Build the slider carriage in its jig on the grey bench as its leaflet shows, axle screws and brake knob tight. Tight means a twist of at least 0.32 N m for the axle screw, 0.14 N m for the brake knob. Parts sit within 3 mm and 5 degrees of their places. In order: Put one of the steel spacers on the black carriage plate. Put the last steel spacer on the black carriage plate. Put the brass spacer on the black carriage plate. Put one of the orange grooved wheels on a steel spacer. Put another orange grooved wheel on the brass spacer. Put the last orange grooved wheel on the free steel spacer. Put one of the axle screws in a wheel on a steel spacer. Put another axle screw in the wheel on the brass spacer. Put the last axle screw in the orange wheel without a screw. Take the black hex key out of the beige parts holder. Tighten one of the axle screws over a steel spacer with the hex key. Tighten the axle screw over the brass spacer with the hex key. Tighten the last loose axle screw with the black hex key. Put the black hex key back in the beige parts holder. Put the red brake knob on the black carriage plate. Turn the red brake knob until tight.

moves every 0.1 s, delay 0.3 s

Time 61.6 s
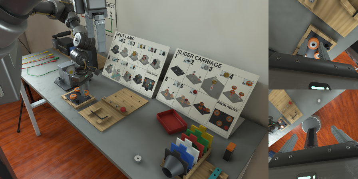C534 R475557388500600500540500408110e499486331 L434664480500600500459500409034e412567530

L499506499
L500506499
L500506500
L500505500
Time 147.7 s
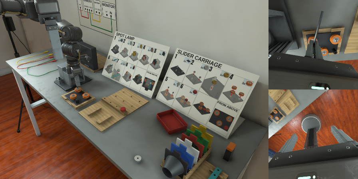C534 R449557377500600500540500408110e474486320 L421660495501600500538499408004e375563526

L499500496500556500500
L498500497500555500500e506493499
L498500497500555500500
L497500497500555500500
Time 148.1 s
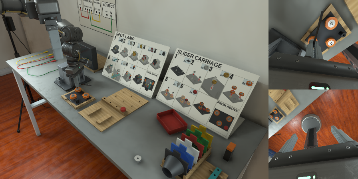C534 R450557377500600500540500408110e474487320 L421660494501600499463499407004e377561525

L497500498500555500500
L496500499500555500500e503493500
L496500500500555500500e504491500
L496500500500556500500e504491500
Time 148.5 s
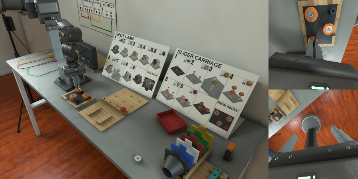C534 R450557377500600500540500408110e474487320 L420660493500600499408500461004e379558525

L497500501500556501500
L497500502500555501500
L497500502500555500500
L498500503500556499500e502493500
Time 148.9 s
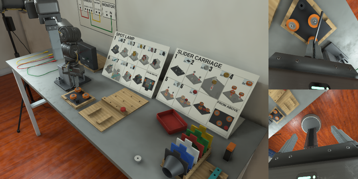C534 R450557377500600500540500408110e474487320 L418660493500600499407500538004e381555525

L499500503500555500500
L499500503500556500500
L500500503501555500500e498500501
L501500503501552500500
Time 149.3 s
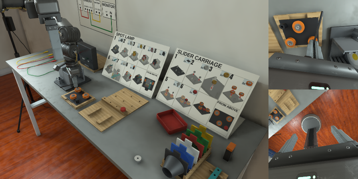C534 R449557377500600500540500408110e474486320 L417661494499600500462500593004e381553525

L501500502500541500500
L501500502500527500500
L500499500500507500500
L500498499500493500500
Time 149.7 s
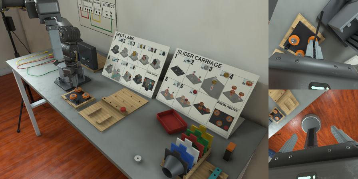C534 R450557377500600500540500408110e474486320 L417661495499600501535499594004e382552525

L500495499500491500500
L500493500500494500500
L500495499500488500500
L499498498500477500500
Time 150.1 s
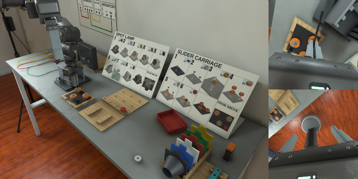C534 R450557377500600500540500408110e474486320 L417660495499600501543499590004e382551525

L499500497500462500500e498503501
L499500497500451500500
L500500497500445500500
L501500497500444500500
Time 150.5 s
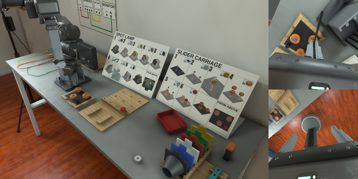C534 R450557377500600500540500408110e474486320 L417658495499600501520499598004e381551525

L502500497500444500500e498506500
L502500497500444500500
L503500497500444500500
L503500498500444500500e498505500
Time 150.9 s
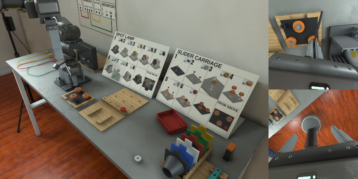C534 R450557377500600500540500408110e474487320 L418659493499600500445500584004e380554526

L504500499500444500500
L504499500500444500500
L503500500500444500500
L503500501500444500500e497506500
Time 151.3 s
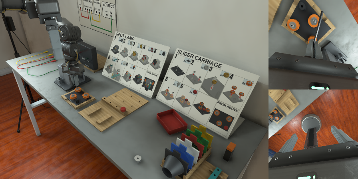C534 R450557377500600500540500408110e474486320 L419659492499600499402500519004e379556526

L503500502500443500500
L503500503500444500500
L502500503500443500500e498501501
L501500503500444500500
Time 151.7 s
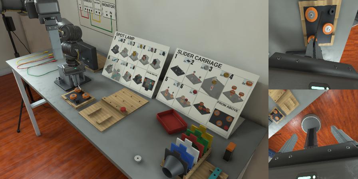C534 R450557377500600500540500408110e474486320 L420659493500600499418499442004e378559525

L501499503500444500500e497501501
L500500503500445500500
L500500503500451499500
L499500503500459500500
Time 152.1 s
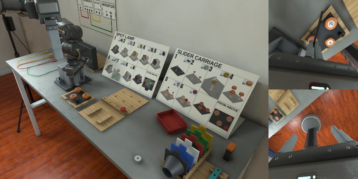C534 R450557377500600500540500408110e474487320 L421659494501600499485500401004e377561526

L499500502500471500500e498500501
L500500501500482500500
L500500500500492500500
L500499499500497500500
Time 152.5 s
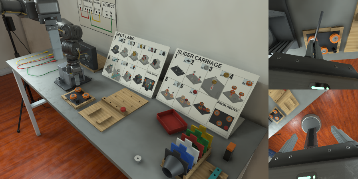C534 R450557377500600500540500408110e474486320 L421659495501600500549500413004e375563526

hold
hold
hold
L500502500
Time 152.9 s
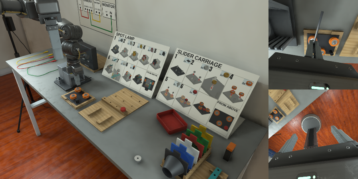C534 R450557377500600500540500408110e474486320 L421659495501600500558500419004e375562526

L500503500
L500503500
L500503500
L499503500
L500503500
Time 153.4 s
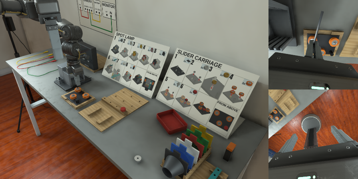C534 R450557377500600500540500408110e474486320 L421659495501600500558500419004e375563526

L500503500
hold
hold
L500500499500511500500
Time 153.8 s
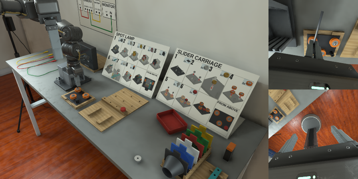C534 R449557377500600500540500408110e474486320 L421661495501600500558500419004e375563525

L501500498500524500500
L501500497500538500500
L501500497500548500500
L500500496500554500500e505493500
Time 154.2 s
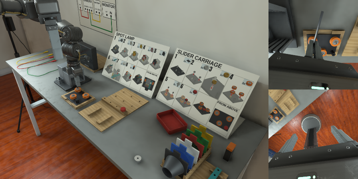C534 R450557377500600500540500408110e474486320 L421661495501600500549500413004e375564525

L500500496500556500500e506491500
L499500496500555500500e505492500
L498500496500555500500e504493500
L498500497500555500500
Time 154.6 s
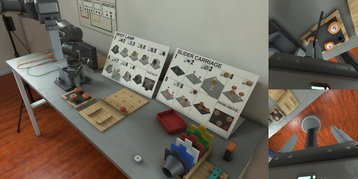C534 R450557377500600500540500408110e474487320 L421661494501600500483500401004e377562525

L497500497500556501500
L497500498500555500500
L496500499500556500500e503493500
L496500499500555500500e504491500
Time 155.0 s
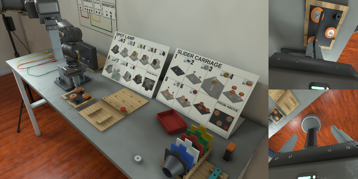C534 R450557377500600500540500408110e474486320 L420661493500600499418500443004e379559525

L496500500500556501500e506491499
L497500501500556501500
L497500502500555500500
L497500502500556500500
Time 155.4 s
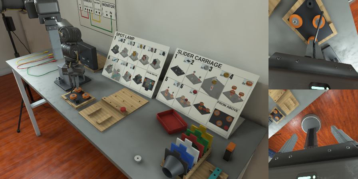C534 R450557377500600500540500408110e474486320 L419661492500600500402500519004e380556525

L498500503500556500500e503492500
L499500503500555500500
L499500503500555500500
L500500503501555500500e500499500
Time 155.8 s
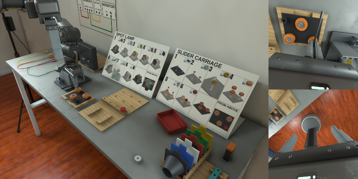C534 R449557377500600500540500408110e474486320 L418661493499600500444500583004e381554525

L501500503501552500500
L501500502500541500500
L501500501500527500500
L500499500500507500500
